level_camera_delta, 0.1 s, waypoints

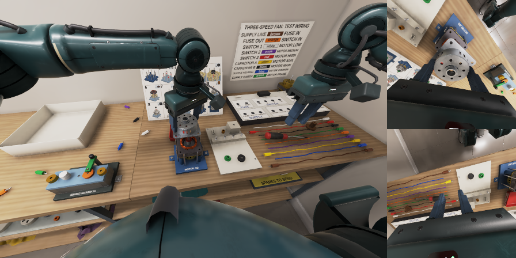R 295 242 279, 0 100 0, -99 0 -15, 31. L -26 275 307, -10 99 13, -77 0 -64, 75. Base. Head -10 45. Camera 473, 0 71 71, 100 0 0

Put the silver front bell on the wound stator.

R499500500 L508523503501501500490 B500499500 E500500
